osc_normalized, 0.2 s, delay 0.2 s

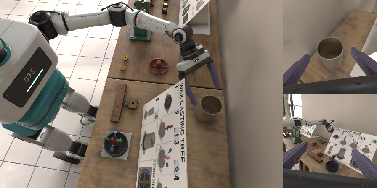R 246 -292 295, 59 80 -7, 80 -59 -7, 128. L 756 200 136, 58 -48 -66, -64 -77 0, 120. Base. Camera 629 -199 794, -17 43 -88, 95 30 -4

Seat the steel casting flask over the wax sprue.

[0.000, 0.000, 0.000, 0.000, 0.000, 0.000, -1.00, 0.080, -0.063, -0.113, 0.000, 0.000, 0.000, -0.87, 0.000, 0.000, 0.000]
